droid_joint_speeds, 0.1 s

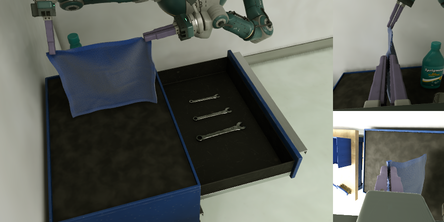R joints 115 98 -65 92 83 -108 81, 259 -518 1295, 50 -14 -85, -86 -1 -51, 4. L joints 54 1 -56 105 68 -42 170, 271 -230 1285, 0 -100 -10, -100 0 -1, 4. Torso joints 697. Camera 1149 -370 1891, -67 14 -73, 26 96 -5

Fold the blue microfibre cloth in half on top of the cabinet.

[-0.39, -0.34, -0.35, -0.24, -0.12, 0.61, 0.15, 1.00, 0.16, -0.03, 0.01, -0.87, 0.86, 0.01, -1.24, 0.99, 0.000]
